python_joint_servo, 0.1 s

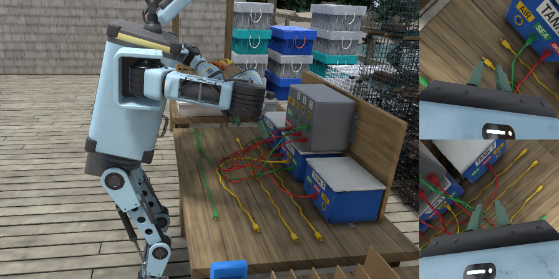R joints 102 34 -95 117 -123 98 -67, 473 -167 257, 42 -26 -87, -51 -86 1, 27. L joints 98 57 -116 112 -140 68 -74, 474 352 115, 41 26 -87, 53 -85 -1, 27. Torso joints 485. Base. Camera 72 -1358 738, 14 91 -38, 99 -14 3
right.servo_j([1.772, 0.593, -1.658, 2.049, -2.146, 1.716, -1.165])
right.gripper.move(0.027)
left.servo_j([1.703, 0.995, -2.020, 1.959, -2.436, 1.181, -1.289])
left.gripper.move(0.027)
torso.move(0.485)
base.move(0.000, 0.000, 0.000)

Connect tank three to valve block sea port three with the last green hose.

right.servo_j([1.729, 0.623, -1.670, 2.108, -2.151, 1.789, -0.986])
left.servo_j([1.683, 1.039, -2.008, 2.020, -2.440, 1.273, -1.157])
